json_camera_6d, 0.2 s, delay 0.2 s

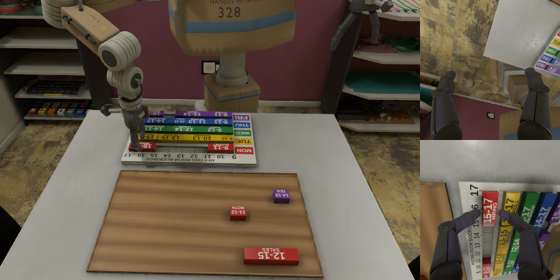R -210 3 968, 0 68 73, 2 -73 68, 33, tips 0 -26 145, 0 24 146. L 428 -289 949, 0 78 63, -94 21 -26, 126, tips 0 75 146, 0 -74 147. Base. Camera 661, 0 -78 -63
{"right": {"position": [-0.210, 0.003, 0.968], "rotation": [-1.000, -0.013, 0.013, 0.019, -0.735, 0.678], "gripper": 0.033, "thumb": [0.000, -0.026, 0.145], "index": [0.000, 0.024, 0.146]}, "left": {"position": [0.428, -0.289, 0.949], "rotation": [0.335, 0.595, -0.731, -0.942, 0.208, -0.263], "gripper": 0.126, "thumb": [0.000, 0.075, 0.146], "index": [0.000, -0.074, 0.147]}, "base": [0.000, 0.000, 0.000]}

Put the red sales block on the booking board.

{"right": {"position": [-0.210, -0.007, 0.958], "rotation": [-1.000, -0.014, 0.013, 0.020, -0.735, 0.677], "gripper": 0.037, "thumb": [0.000, -0.027, 0.146], "index": [0.000, 0.026, 0.146]}, "left": {"position": [0.428, -0.289, 0.949], "rotation": [0.335, 0.595, -0.730, -0.942, 0.208, -0.263], "gripper": 0.126, "thumb": [0.000, 0.075, 0.146], "index": [0.000, -0.074, 0.147]}, "base": [0.000, 0.000, 0.000]}
